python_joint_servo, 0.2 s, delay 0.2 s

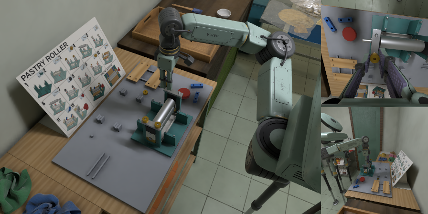R joints 80 107 -68 108 -67 104 -152, 625 -161 192, 0 0 -100, -11 99 0, 21. Torso joints 620. Camera 345 428 845, 29 -56 -77, -88 -47 0
arm.servo_j([1.388, 1.863, -1.193, 1.879, -1.168, 1.818, -2.649])
arm.gripper.move(0.021)
torso.move(0.620)

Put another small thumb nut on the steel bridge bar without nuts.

arm.servo_j([1.389, 1.856, -1.199, 1.883, -1.175, 1.814, -2.647])
arm.gripper.move(0.015)
